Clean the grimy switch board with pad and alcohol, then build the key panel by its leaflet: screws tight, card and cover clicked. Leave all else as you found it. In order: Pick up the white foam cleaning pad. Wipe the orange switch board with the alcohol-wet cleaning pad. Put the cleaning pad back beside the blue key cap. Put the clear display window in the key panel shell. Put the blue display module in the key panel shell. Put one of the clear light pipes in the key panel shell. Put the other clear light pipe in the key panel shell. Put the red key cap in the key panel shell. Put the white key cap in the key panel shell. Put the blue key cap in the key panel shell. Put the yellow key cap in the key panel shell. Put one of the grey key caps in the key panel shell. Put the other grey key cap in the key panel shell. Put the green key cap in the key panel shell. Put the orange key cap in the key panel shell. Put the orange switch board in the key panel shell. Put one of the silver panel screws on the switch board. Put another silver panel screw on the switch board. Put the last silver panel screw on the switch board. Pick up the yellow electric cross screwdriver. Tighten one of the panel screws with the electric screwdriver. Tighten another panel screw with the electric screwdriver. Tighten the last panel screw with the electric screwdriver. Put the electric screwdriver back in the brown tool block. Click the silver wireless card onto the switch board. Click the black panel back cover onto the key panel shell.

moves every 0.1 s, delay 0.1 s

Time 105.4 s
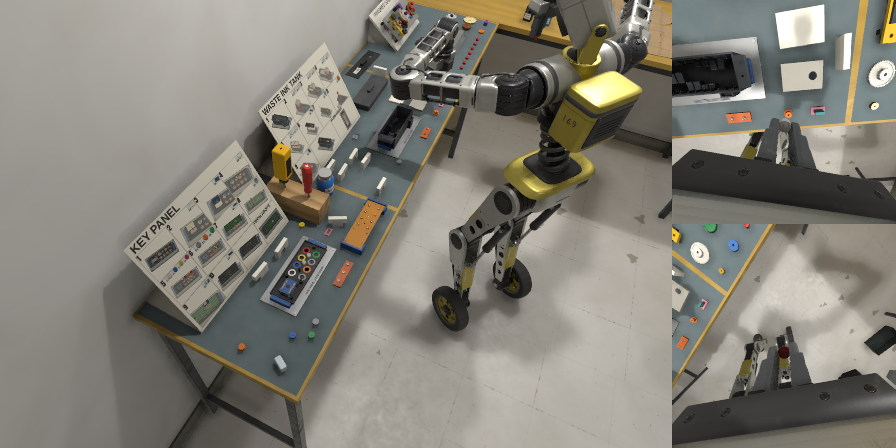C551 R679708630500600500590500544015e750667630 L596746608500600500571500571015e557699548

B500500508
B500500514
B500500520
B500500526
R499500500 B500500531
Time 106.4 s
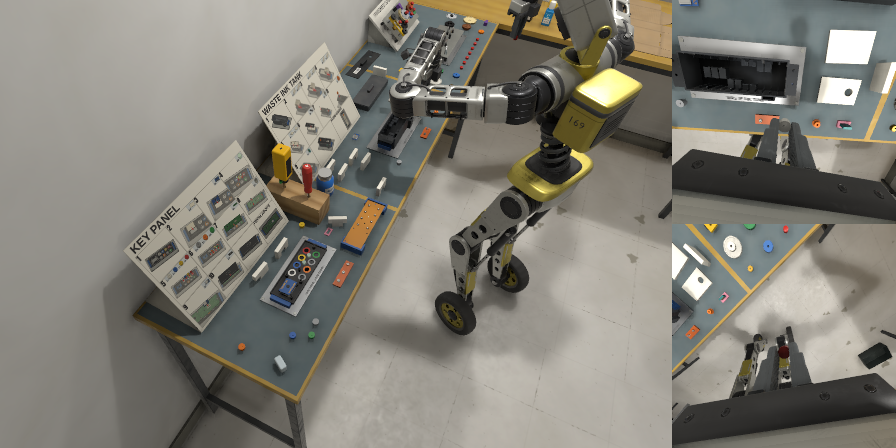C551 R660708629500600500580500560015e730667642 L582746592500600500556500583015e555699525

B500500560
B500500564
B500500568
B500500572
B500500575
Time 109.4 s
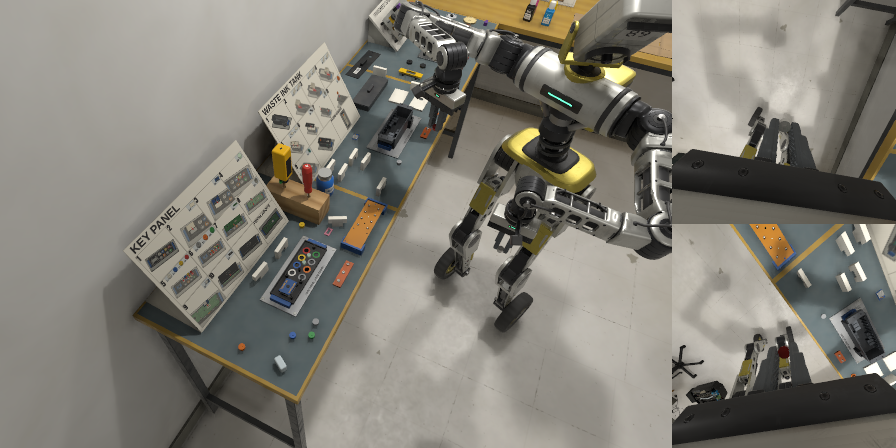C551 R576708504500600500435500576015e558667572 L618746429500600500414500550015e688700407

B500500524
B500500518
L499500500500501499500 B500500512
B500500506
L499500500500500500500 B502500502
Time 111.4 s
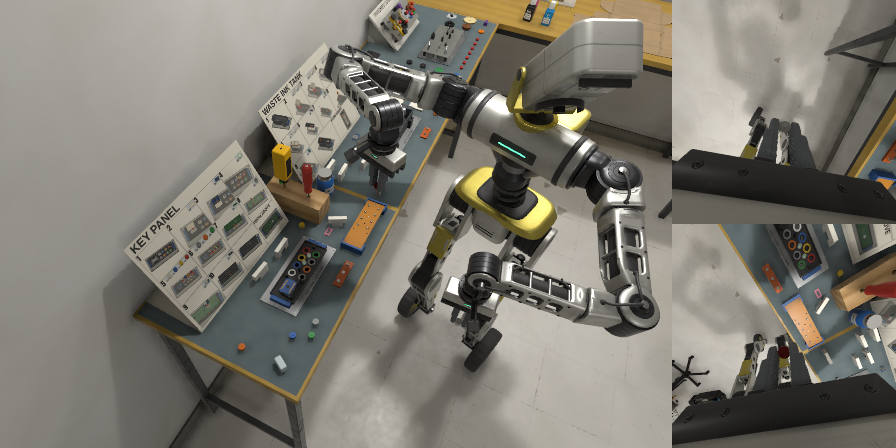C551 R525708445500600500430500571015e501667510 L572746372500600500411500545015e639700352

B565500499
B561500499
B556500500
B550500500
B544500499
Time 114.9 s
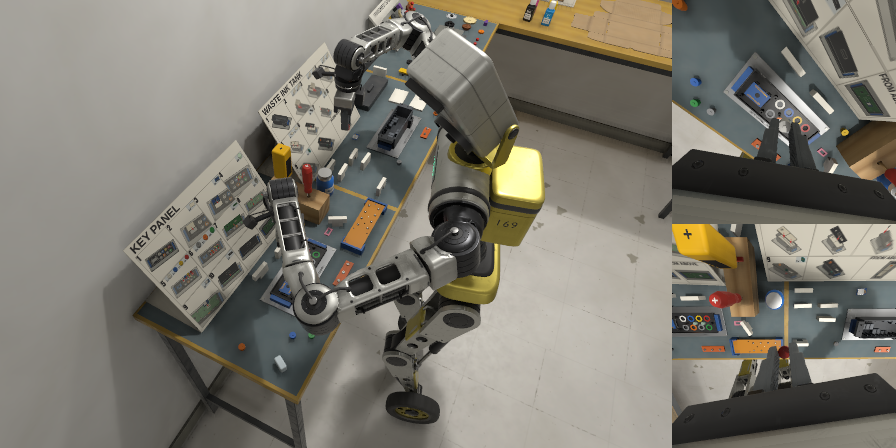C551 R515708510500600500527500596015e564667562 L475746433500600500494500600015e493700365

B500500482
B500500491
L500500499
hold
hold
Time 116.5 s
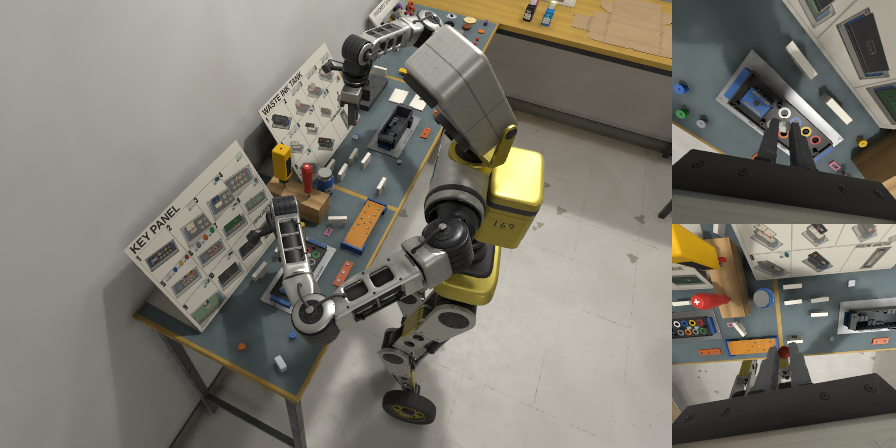C551 R518708513500600500531500595015e568667563 L475758427500600500494500600015e495704358

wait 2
L501505500
L502512501
L503519501
L503522501
L502520501
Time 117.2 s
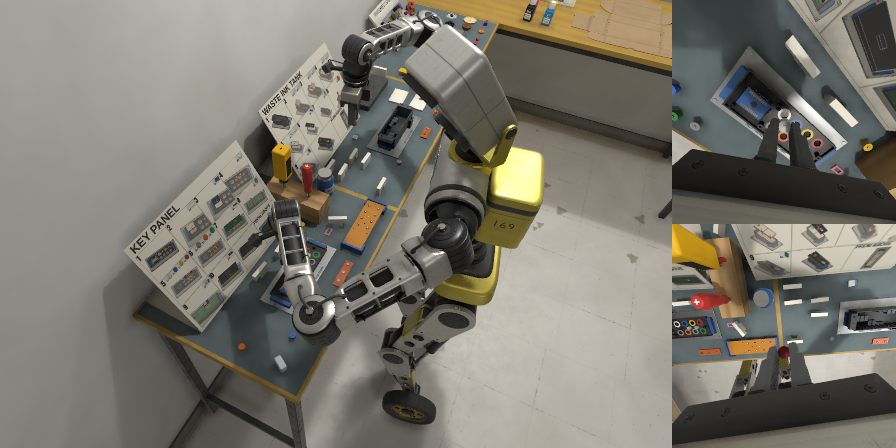C551 R518708513500600500531500595015e568667563 L476764427500600499494500600015e496707358

L501515500
L500511500
L500508500
hold
hold
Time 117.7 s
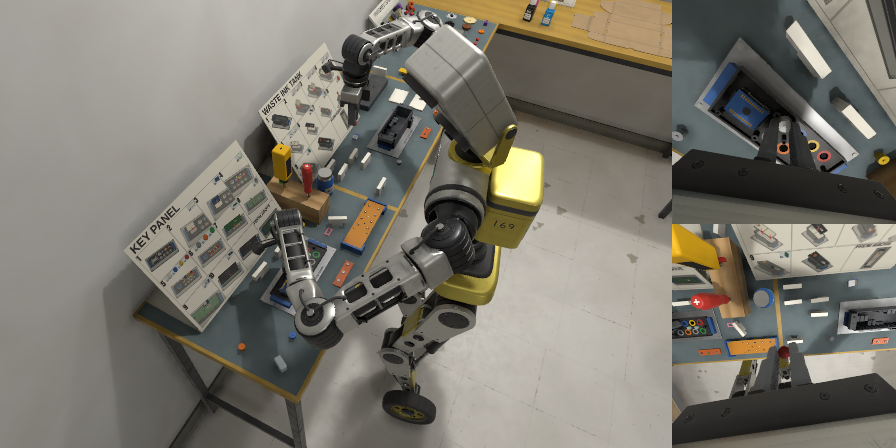C551 R518708513500600500531500595015e568667563 L477771427500600500494500600015e497710358

hold
L500500500500500499510
L500500500500500499503
R499502497 L500496500
R496506492500500501500 L500489500
R491514482501501503500 L499481496500501500500
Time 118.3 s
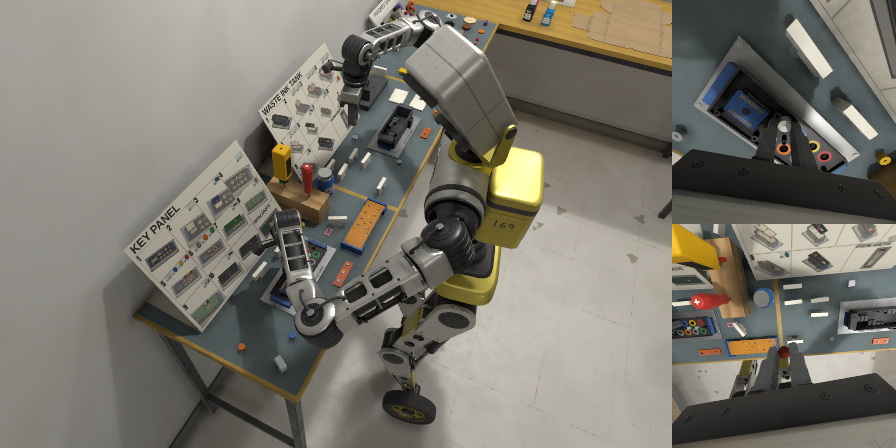C551 R517709512500600500531500595015e566667562 L477770427501600500494500600018e497709358

R485522472502502504500 L499475489500503500500
R482527463502502505500 L498478474500509500500e507482476
R480530459502503506500 L497487455500516500500
R479532457502503507500 L496494442500520500515
R478532456502503507500e461506470 L497496438500521500500
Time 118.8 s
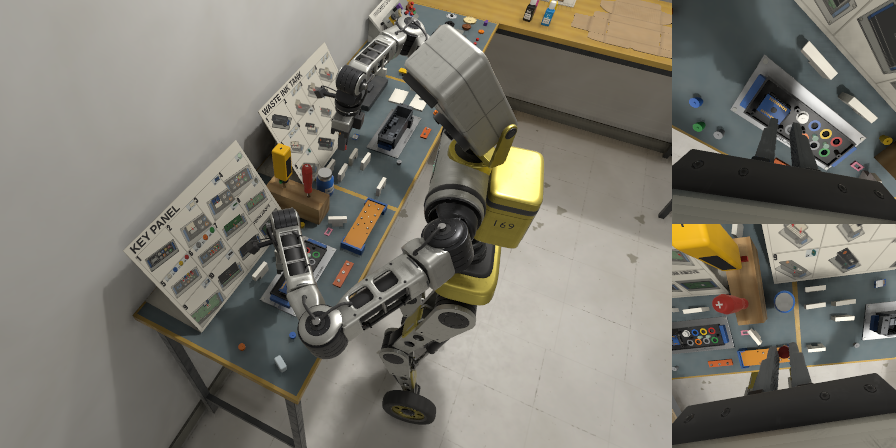C551 R509720497493600504535499594015e552668555 L476760416500600500508500600018e500702348

R478532457502503507500e462506465 L497497443500520500500
R478532458502502507500 L497497450500518500500
R478532457502502507500 L498498461500514499500
R478532457502503506500 L498499474500509500500
R478532457502503506500 L499499487500505500500
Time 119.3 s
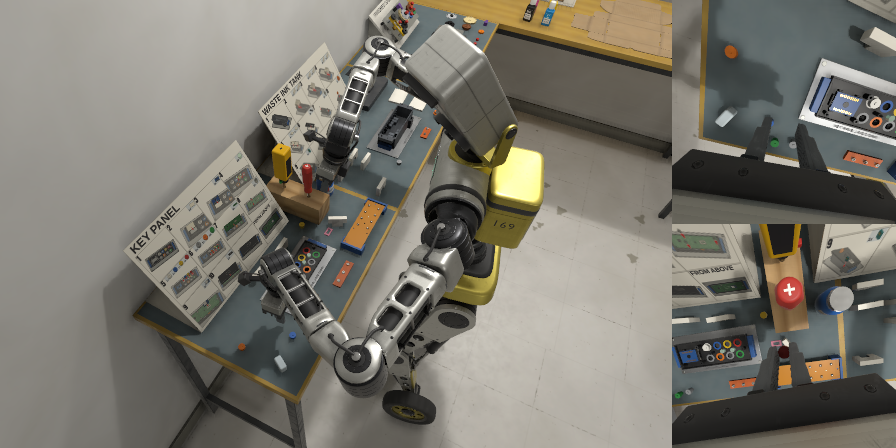C551 R496740471480598510540499592015e528675530 L474758386500600500542500591033e517694328

R478532458502503507500 L499500495
R480529461502502507500 L499500499
R483525466502502506500 L500500500
R487519475501502504500
R491512484500501503500
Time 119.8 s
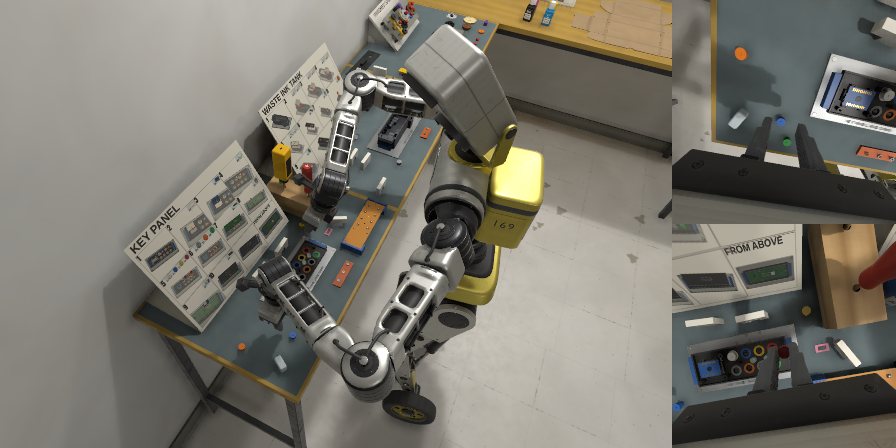C551 R486755450471595515544499590015e520684508 L474758384500600500545500589033e518693328

R495506492
R498502497
hold
hold
hold
hold
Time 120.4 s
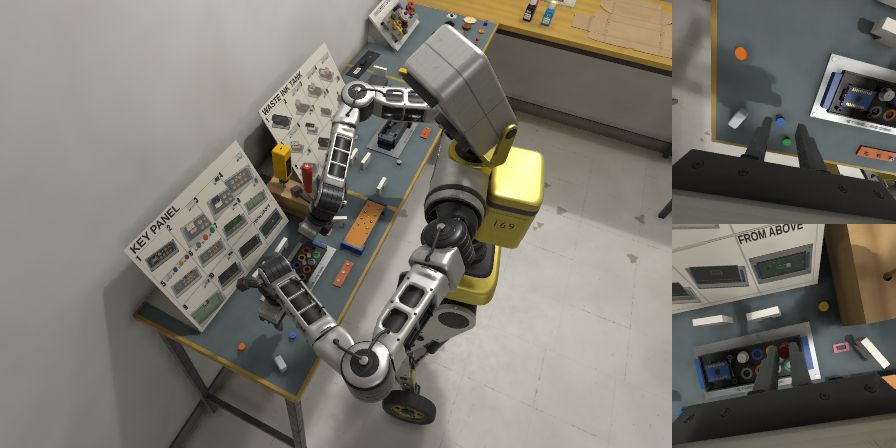C551 R484758447470594515545500589015e519686505 L474758384500600500545500589033e518693328

R500505500501500500500
R501511499
R501518498
R501522499
R500520500500500501500
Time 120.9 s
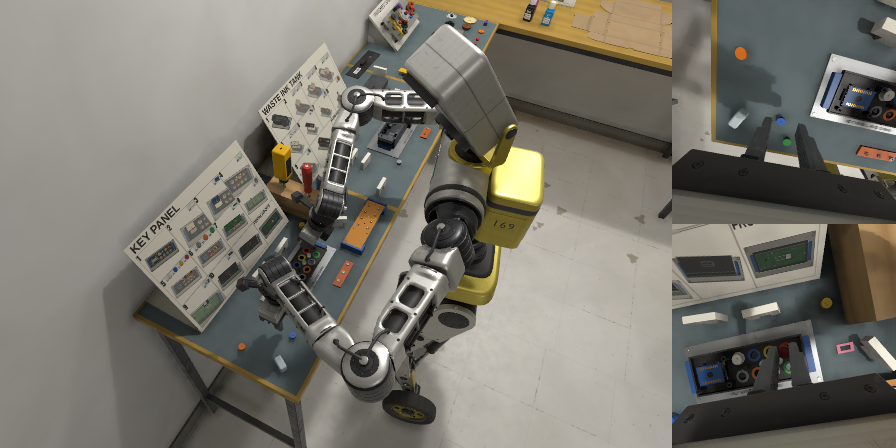C551 R485765446470594516545499589015e519689503 L474758384500600500545500589033e518693328

R500515500
R500511500
R500507500
R500503500
R500501500
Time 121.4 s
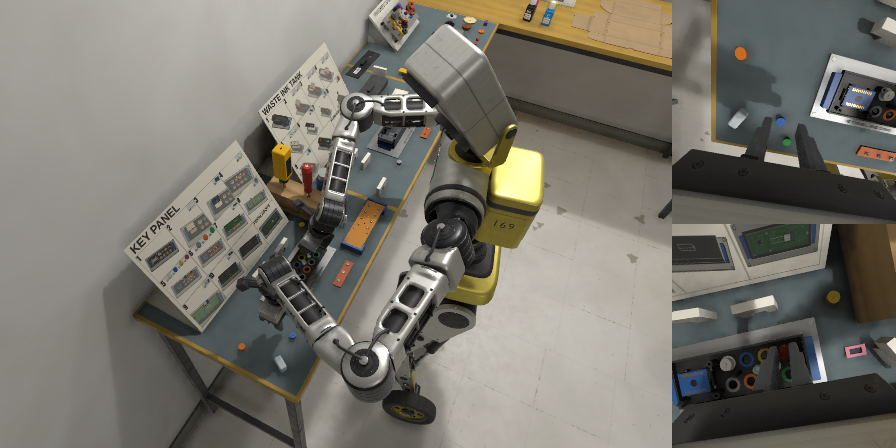C551 R485770446469594516545500589015e520692502 L474758384500600500545500589033e518693328

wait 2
R500501500500500500510
R500501500500500500503
R500497500 L503502499
R500490500 L507506496
R501480503500500499500 L510513494
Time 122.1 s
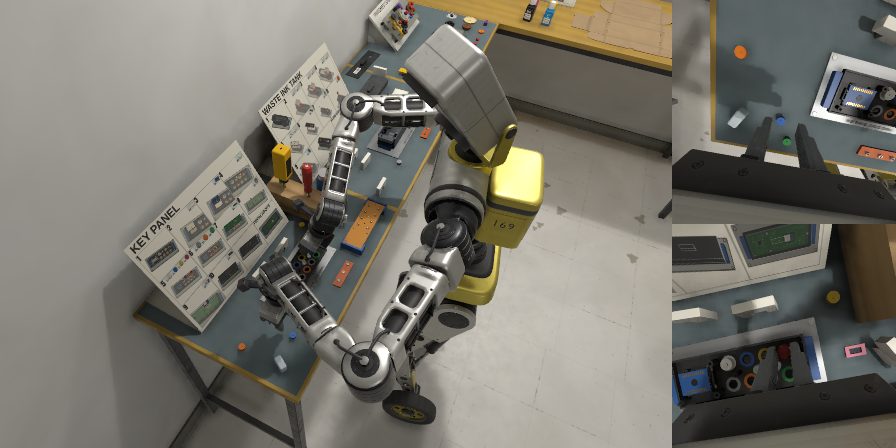C551 R485768446469594516545500589018e519691503 L475759383500600500545500589033e519693327

R504472508 L510521495
R510470520499500497500 L507525497
R517473536497500495500 L503524499
R522475547497500493500 L500520500
R524476550497500493500 L500515500
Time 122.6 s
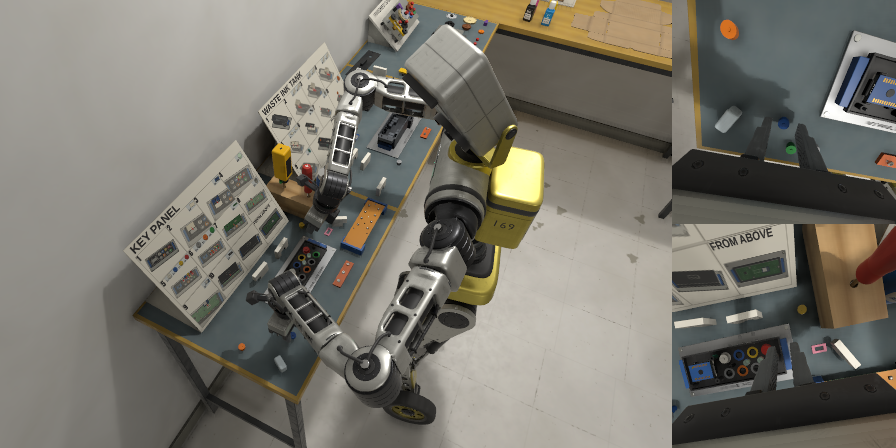C551 R492754460475596512544500590018e523681521 L478771382500600500545500589033e520696327

R524477549497501493500 L500508500
R524477550497501492500 L500503500
R524477550497500492500
R525477550497500493500 L500500500
R525477550497500493500
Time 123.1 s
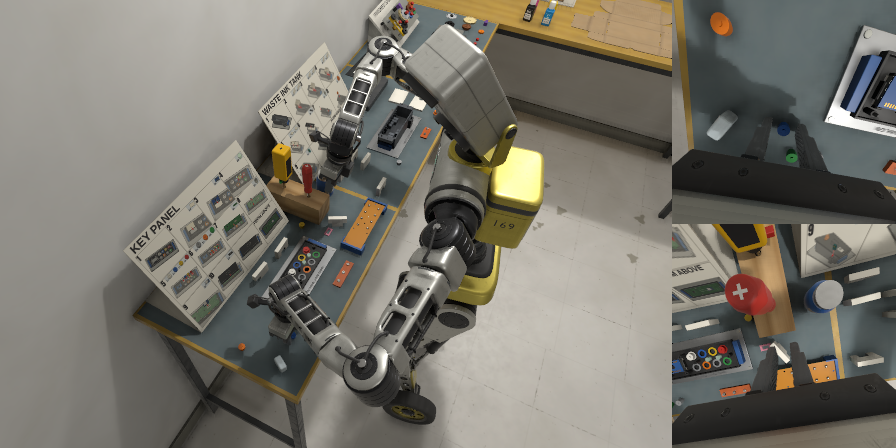C551 R504742484486599507545500589018e537676543 L478774382500600500545500589033e520696327

R524476550497500492500
R522478546497500493500
R520481540498500494500e541495522
R516485531499500495500
R510490521499500496500
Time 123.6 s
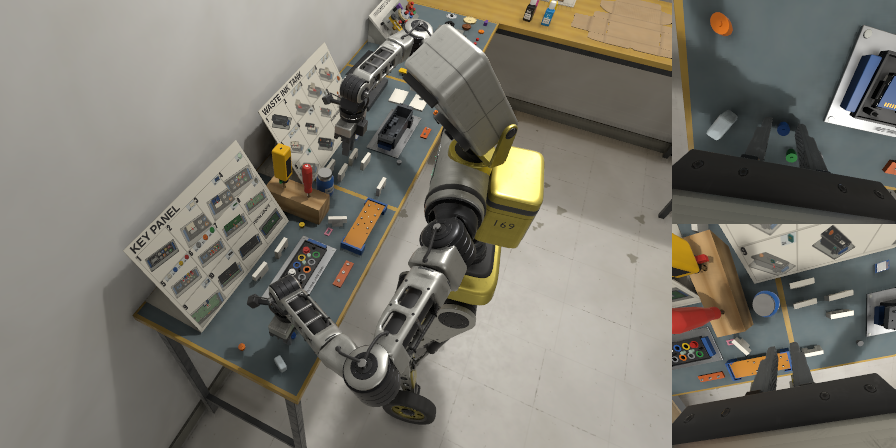C551 R516729510498600501545500589018e566673563 L478773382500600500545500589033e520696327

R505495511 L500500500499500500493
hold
R500500501 L500500500500500500493
hold
L500500500500500500493
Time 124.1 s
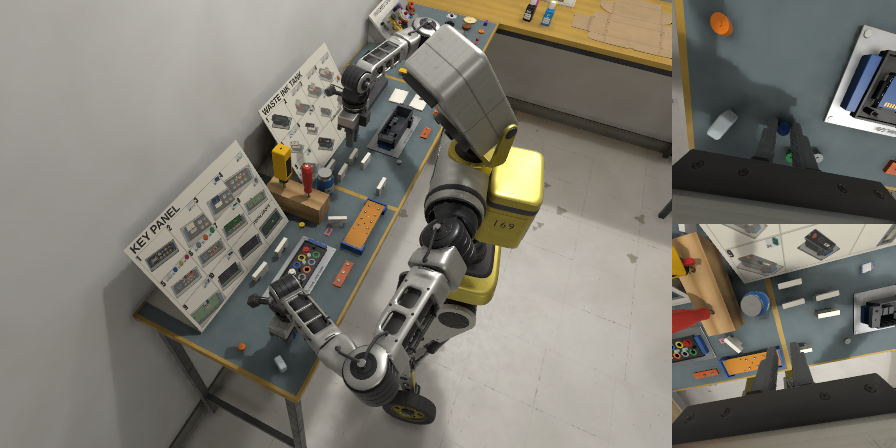C551 R518728513500600500545500589018e568673564 L478774382500600500545500589019e520696327

hold
L500500500500500500494
hold
L500500500500500500494
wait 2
L500493500
L500484500
L500474503
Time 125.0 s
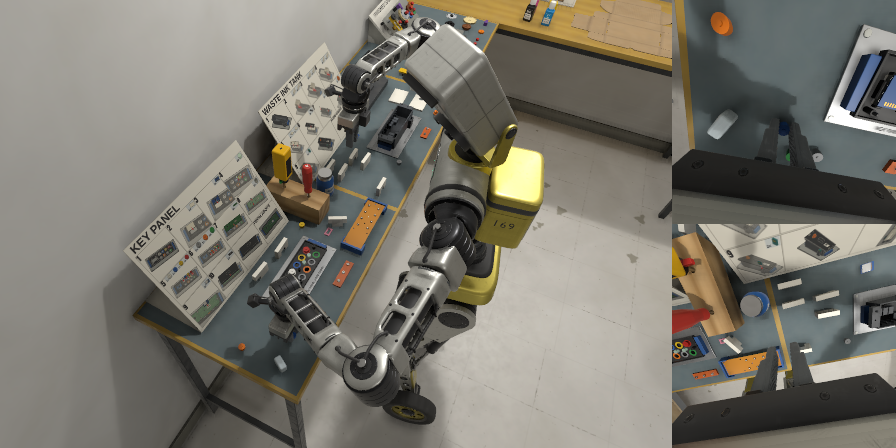C551 R518728513500600500545500589018e568673564 L478771382500600500545500589015e520695327

L500469508
L500475525
L500485543e472508522
L500493555e464511531
L500497560
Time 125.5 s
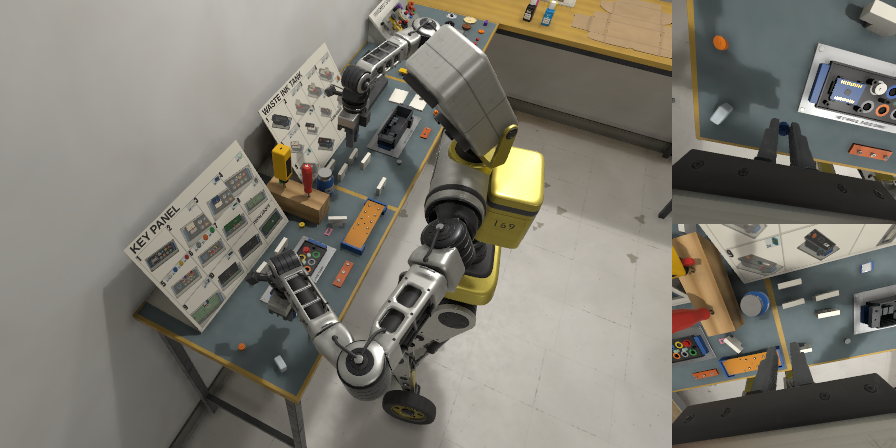C551 R518728512500600500545500589018e568673564 L478759395500600500545500589015e510697335

L500499561
L500499560
L500498554
L500498545
L500499531
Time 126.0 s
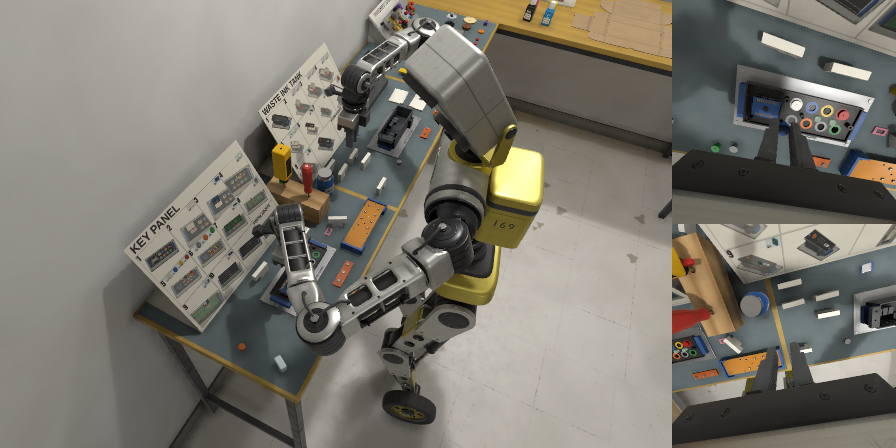C551 R518728513500600500545500589018e568673564 L478759424500600499545500589015e497703355

L500500519
L500500508
L500500502
hold
hold
hold
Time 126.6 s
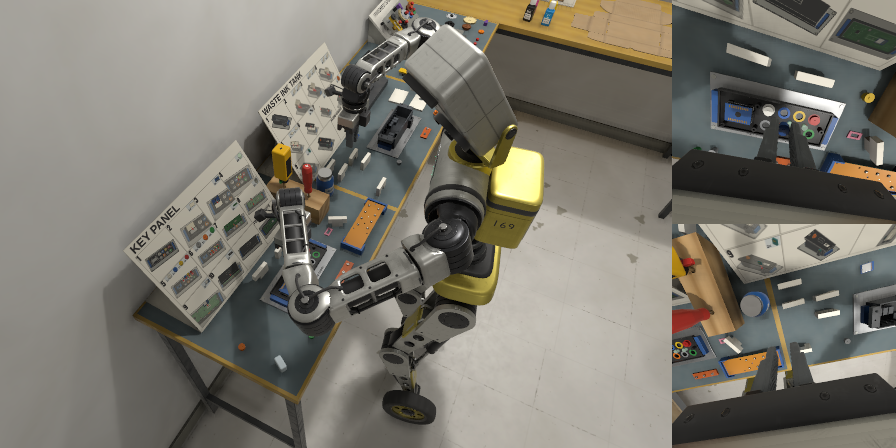C551 R518728513500600500545500589018e568673564 L478758434500600500545500589015e493705363

L500505500
L500511501
L499518501
L499522500
L500520500
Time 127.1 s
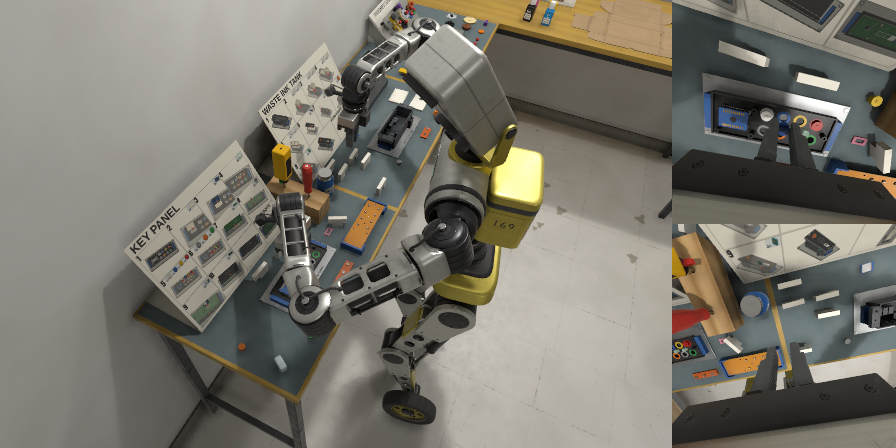C551 R518728513500600500545500589018e568673564 L478764434500600500545500589015e494707364

L500515501
L500511500
L500508500
L500506500
Le499497500
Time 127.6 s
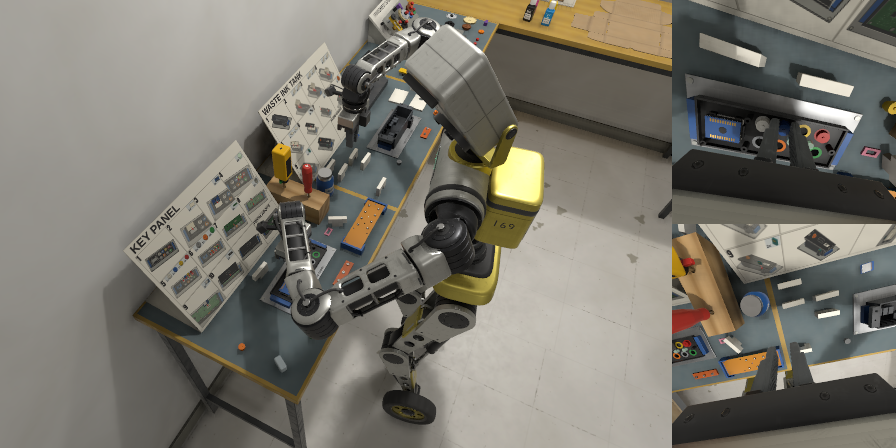C551 R518728513500600500545500589018e568673564 L478771434500600500545500589015e495710364

hold
hold
L500501500500500500510
L500501500500500500503
L499500499
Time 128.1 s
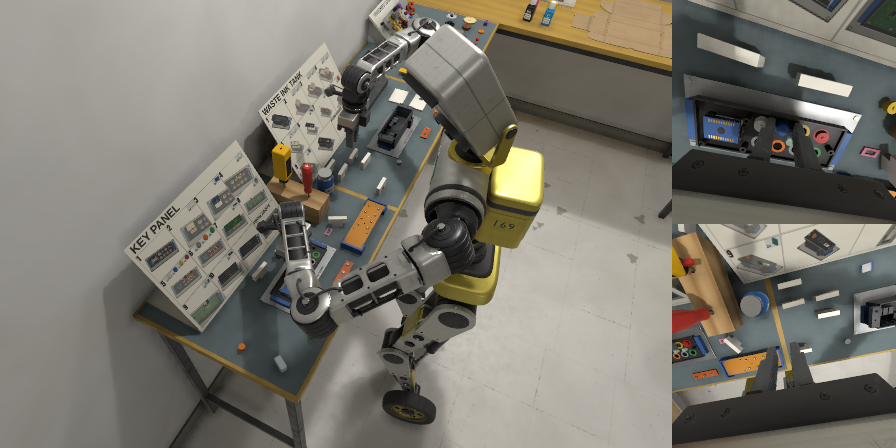C551 R518728513500600500545500589018e568673564 L478771434500600500545500589018e494709364

L500493499
L500485500
L500479504501503500500
L500476508502508500500
L500482515504519500500
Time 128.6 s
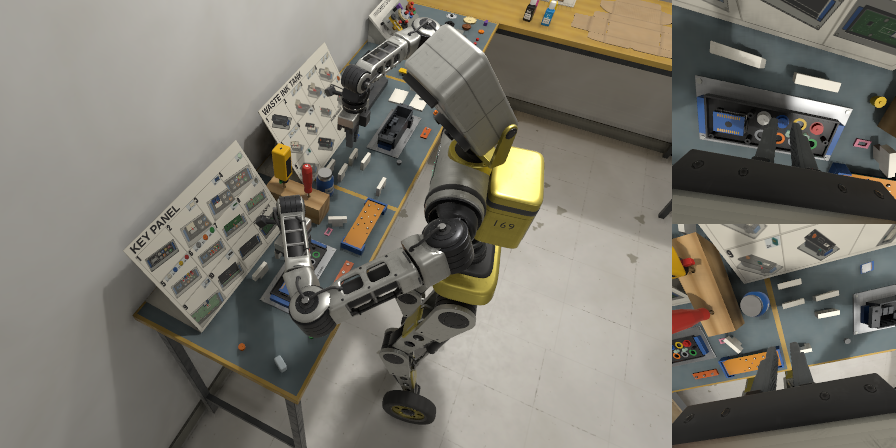C551 R518728513500600500545500589018e568673564 L478764435500600501548499588018e494707364

L500491520506529499515
L500496523508533499500
L500497525508533499500
L501498525508533500500
L501498525508533501500
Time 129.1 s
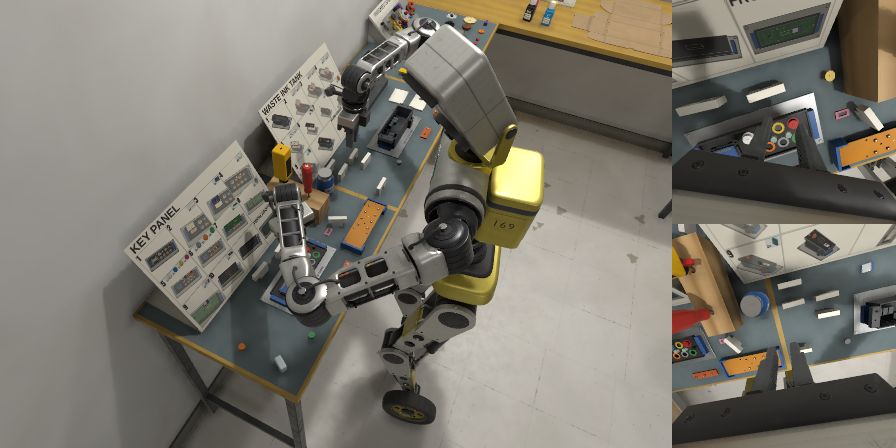C551 R518728513500600500545500589018e568673564 L479760448506599513589489543033e491706370

L500498524509533502500e496498512
L500497525510533504500
L500497525511533505500
L500498524511532505500
L501498521509528504500
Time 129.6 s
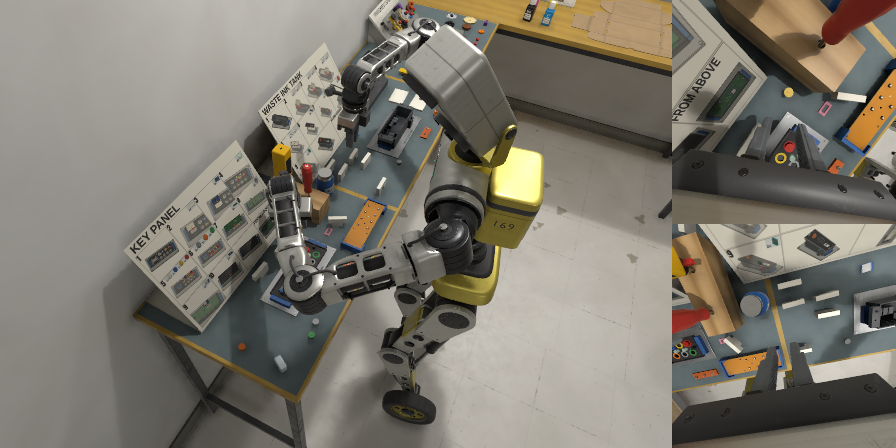C551 R518728513500600500545500589018e568673564 L479758461511596526598493481033e490707377

L501498518507523504500
L500498513505517503500
L500499508504510501500
L500500503502504501500
hold
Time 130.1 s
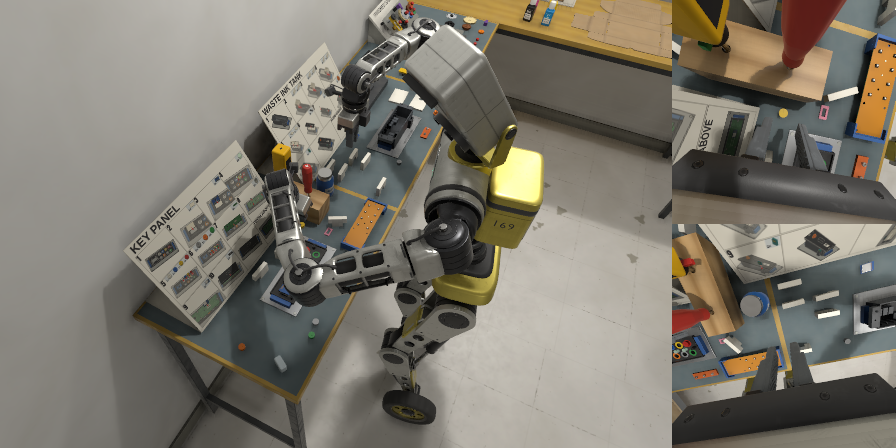C551 R518728513500600500545500589018e568673564 L479758467516594531590500455033e490708381

L500500500500500500500
hold
hold
hold
L503504504
L505509509
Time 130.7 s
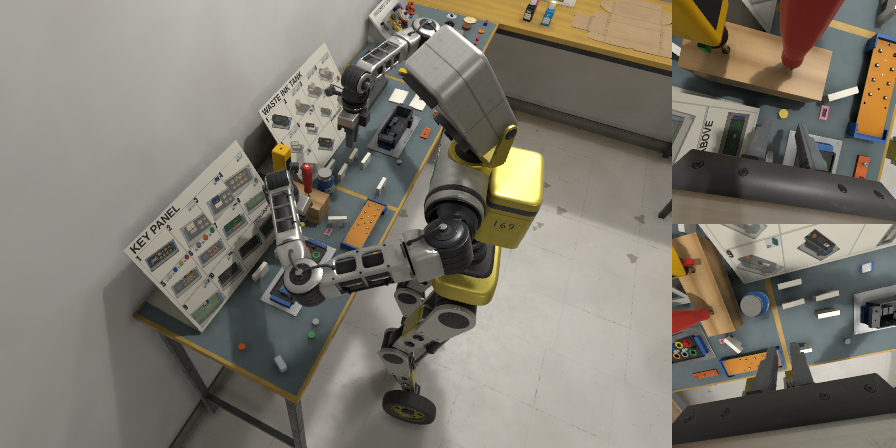C551 R518728513500600500545500589018e568673564 L479758468515594531589500455033e490708381

L505518510
L504524508
L502525504
L501523501
L500517500
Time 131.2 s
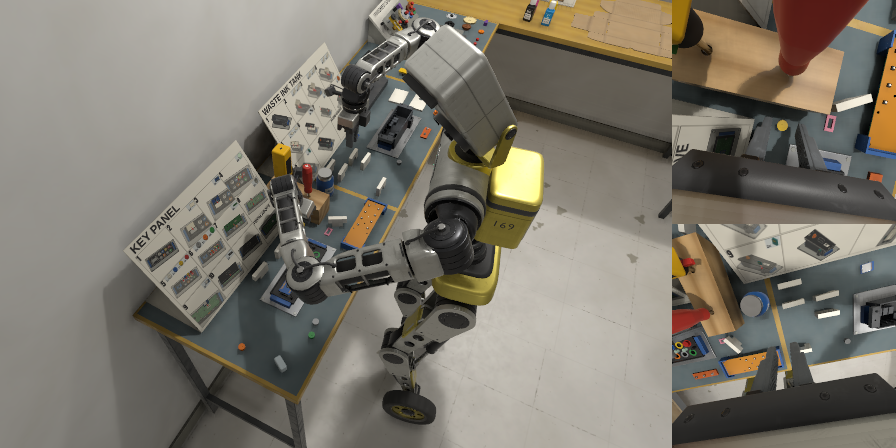C551 R518728513500600500545500589018e568673564 L481769472516594531589500455033e492714385

L500511500
L500506500
L500502500
hold
L500500500500500500493
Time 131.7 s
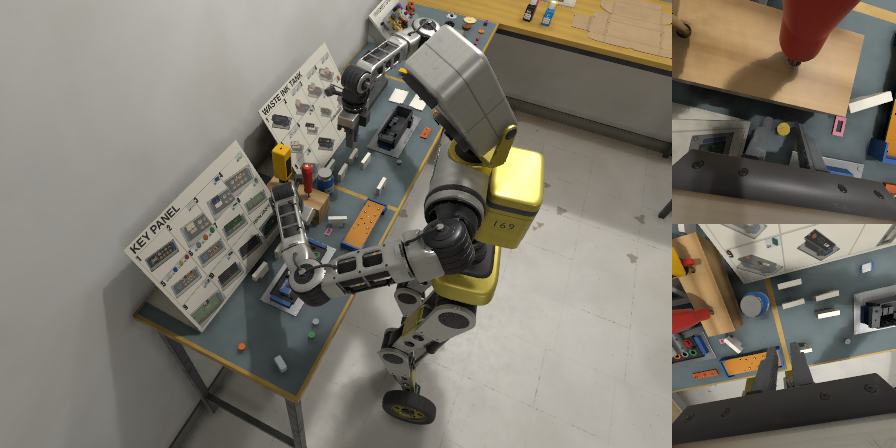C551 R518728513500600500545500589018e568673564 L481773472515594531589500455033e492715385

L500500500
L500500500500500500493
hold
L500500500500500500493
hold
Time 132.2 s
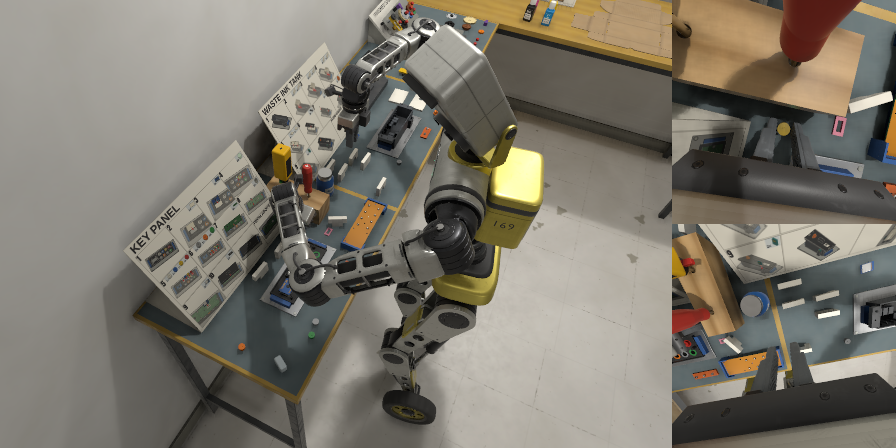C551 R518728513500600500545500589018e568673564 L481773472515594531589500455016e492715385

L500500500500500500494
hold
L500500500500500500494
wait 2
R506504505500502500515 L500492500e497493500
R514510511500505500500 L500483500
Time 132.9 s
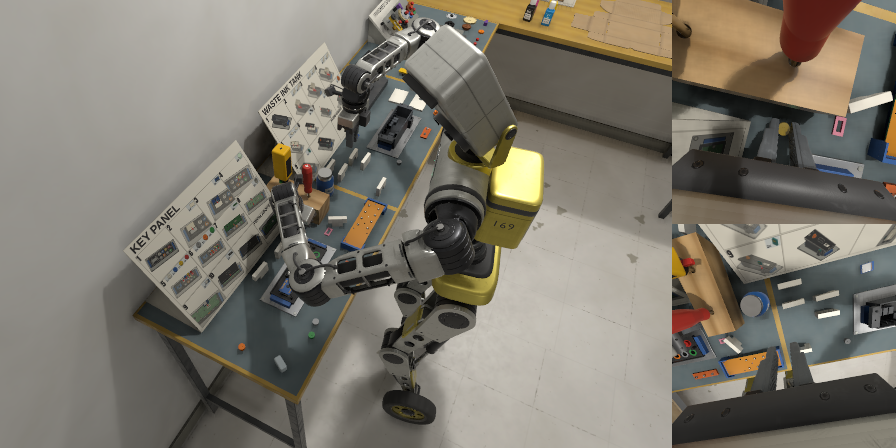C551 R519729513500600501546500589027e569673564 L481772472515594531589500455015e492714385

R526519520500510500500 L500474498
R535527528500514500500 L501469494499498500500
R541531533500515500500 L500475490498486500500
R543531534500516500500 L500486486496474500500
R543531534500516500500 L500495480495467500500
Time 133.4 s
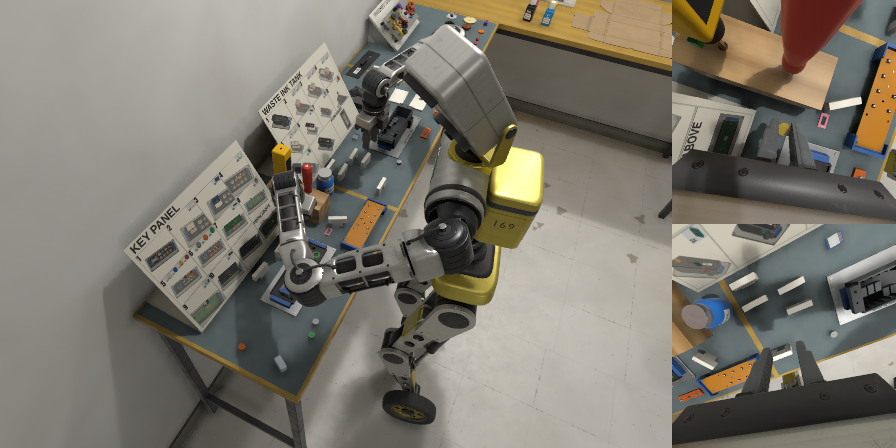C551 R535741526499600500564500577033e589680569 L481760468511595531595500469015e490709382

R542531533500516499500 L499498477495465500500
R538529530500514499500 L500500476496465500500
R533524526500512500500 L500499475496465500500e503497483
R524517519501509500500 L500499476499465501500e504498482
R514510511501505500500 L500499476501465502500
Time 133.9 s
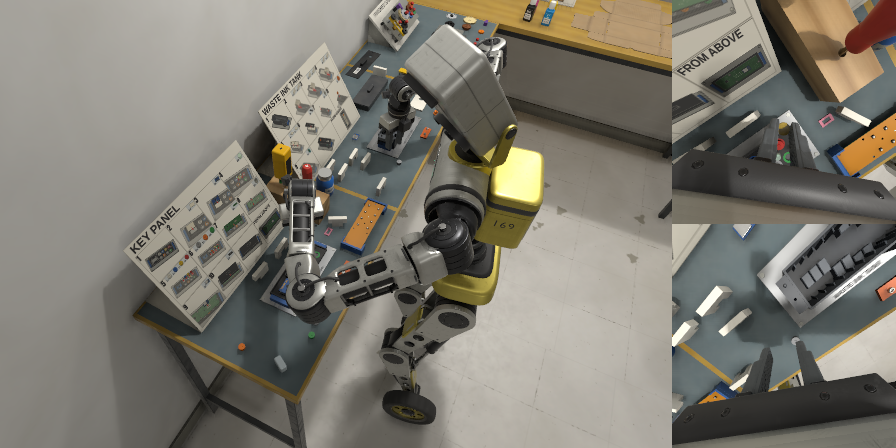C551 R556756542500600500582500558033e621686564 L481758456491597524594500533015e492708371

R506505505500502500500 L500499476503465502500
R501501502500501500500 L499499477503465503500
R500500500 L500499479503469503500
L500499482503474502500
L500499487502481502500
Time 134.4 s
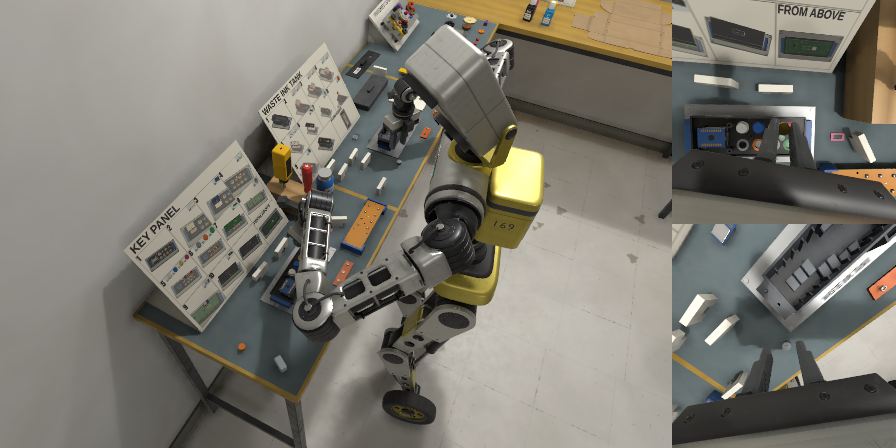C551 R558758544500600500584500555033e626687562 L481758442472594518554500584015e496710361

L500500492501489501500
L500500497500495500500
hold
L500500500
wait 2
L501506500
